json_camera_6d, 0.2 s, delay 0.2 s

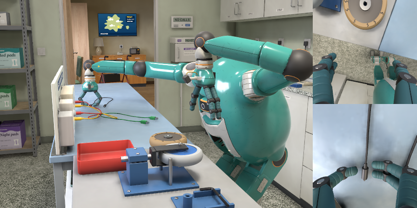R -380 15 1921, 0 99 12, 100 -1 9, 28, tips 0 -23 129, 12 22 130, -12 22 130. L 163 24 1146, 1 98 20, -42 -18 89, 126, tips 0 75 145, 12 -74 147, -12 -74 147. Base. Camera 1260, -1 -98 -20
{"right": {"position": [-0.380, 0.015, 1.921], "rotation": [-0.094, -0.116, 0.989, 0.996, -0.013, 0.093], "gripper": 0.028, "thumb": [0.000, -0.023, 0.129], "index": [0.012, 0.022, 0.130], "middle": [-0.012, 0.022, 0.130]}, "left": {"position": [0.163, 0.024, 1.146], "rotation": [-0.906, 0.093, -0.412, -0.423, -0.180, 0.888], "gripper": 0.126, "thumb": [0.000, 0.075, 0.145], "index": [0.012, -0.074, 0.147], "middle": [-0.012, -0.074, 0.147]}, "base": [0.000, 0.000, 0.000]}

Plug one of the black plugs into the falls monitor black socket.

{"right": {"position": [-0.380, 0.017, 1.921], "rotation": [-0.094, -0.116, 0.989, 0.996, -0.013, 0.093], "gripper": 0.015, "thumb": [0.000, -0.017, 0.130], "index": [0.012, 0.015, 0.131], "middle": [-0.012, 0.014, 0.130]}, "left": {"position": [0.163, 0.024, 1.146], "rotation": [-0.906, 0.093, -0.412, -0.422, -0.179, 0.888], "gripper": 0.126, "thumb": [0.000, 0.075, 0.145], "index": [0.012, -0.074, 0.147], "middle": [-0.012, -0.074, 0.147]}, "base": [0.000, 0.000, 0.000]}
